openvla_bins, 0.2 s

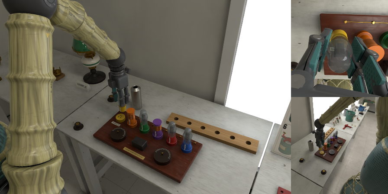R -118 10 1141, 4 79 62, 66 44 -61, 37. Camera 852, -5 -78 -62

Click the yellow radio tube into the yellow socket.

122 133 126 128 128 128 57
